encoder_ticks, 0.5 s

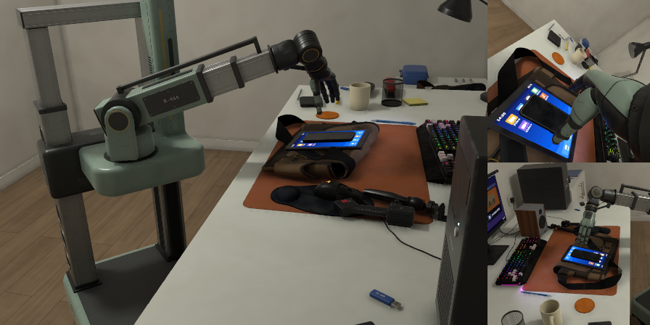R joints -60 108 77 78 32 -83 -68, 259 566 147, 12 14 -98, -61 79 3, 96, tips 15 -12 123, 21 104 125, 4 106 125, -13 107 122. Torso joints 418. Camera 1449 -370 602, -81 44 -39, 49 87 -4
1364,3272,77,78,2411,1106,1277,96,15,-12,123,21,104,125,4,106,125,-13,107,122,418

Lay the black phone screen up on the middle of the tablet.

1366,3290,78,79,2411,1089,1285,96,15,-12,123,21,105,124,4,106,125,-13,106,122,418
